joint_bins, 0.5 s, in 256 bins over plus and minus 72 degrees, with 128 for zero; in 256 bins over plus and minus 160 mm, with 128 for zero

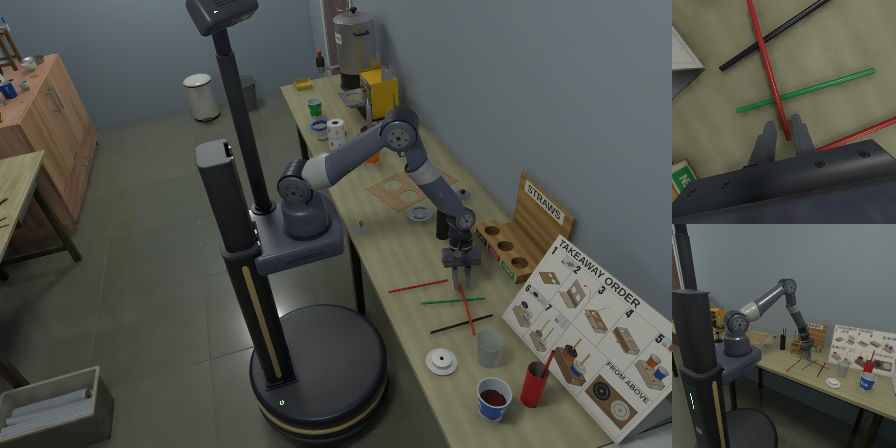R joints 29 64 80 -35 36 -75, 466 -309 810, -10 -33 -94, -96 27 0, 23. Torso joints 570. Base. Camera -84 -1216 1938, 15 76 -63, 95 -28 -11

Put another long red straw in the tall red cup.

128 130 127 127 127 129 26 128 128 128 128
